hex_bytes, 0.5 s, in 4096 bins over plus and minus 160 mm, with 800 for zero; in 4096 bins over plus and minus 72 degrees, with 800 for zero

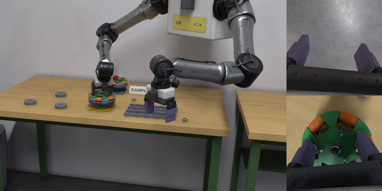R -216 553 1771, -20 85 49, 94 1 35, 84. L 69 435 1136, 0 100 0, 67 0 -74, 94. Base. Camera 645, 1 31 95, 100 -2 0

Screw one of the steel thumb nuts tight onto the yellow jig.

8F281F7647EC7E781E1A9800800800800800800000800800800
